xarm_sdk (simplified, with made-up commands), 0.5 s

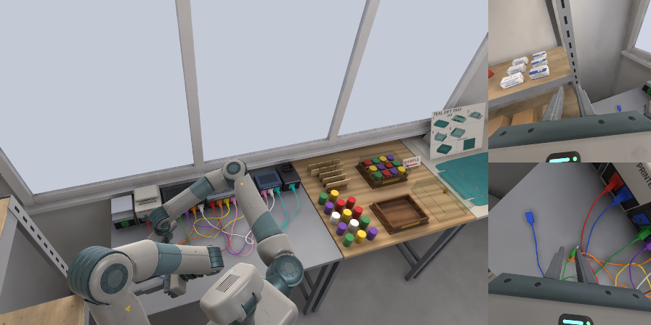R 605 -103 68, 13 3 -99, 19 -98 0, 28. L 381 119 384, 58 68 -44, 74 -67 -6, 30. Base. Camera -119 228 1348, 45 -54 -71, -75 -66 3
right.set_servo_cartesian([604.9, -102.6, 67.9, -179.8, -7.8, 10.7])
right.set_gripper_position(183)
left.set_servo_cartesian([380.6, 119.4, 383.6, -172.8, -63.9, 41.5])
left.set_gripper_position(198)
base.move(0.0, 0.0, 0.0)

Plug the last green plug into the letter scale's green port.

right.set_servo_cartesian([609.7, -114.0, 61.0, -177.8, 5.1, 2.9])
right.set_gripper_position(137)
left.set_servo_cartesian([380.6, 119.3, 383.5, -172.8, -63.9, 41.4])
